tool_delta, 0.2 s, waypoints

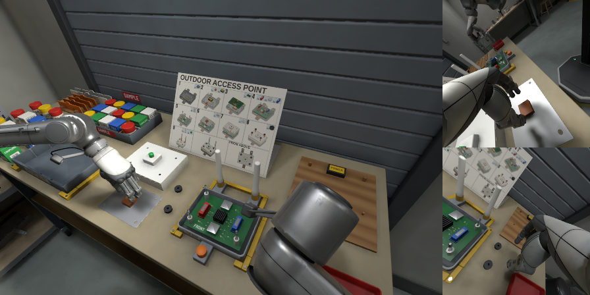R 136 449 252, 0 100 0, 45 0 89, 26, tips 14 22 134, 16 80 136, 7 47 80, -11 43 71. L -324 522 423, 0 100 0, -88 0 47, 49, tips 13 -16 134, 26 -82 136, 7 -82 136, -11 -46 66. Base. Camera 573, -4 64 77, 100 6 0

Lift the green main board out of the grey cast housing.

R500500500500500500499t499500500i500499500m500501500r500500499 L499494459500500500497t501497500i500499500m500500500r500502505 B500500500
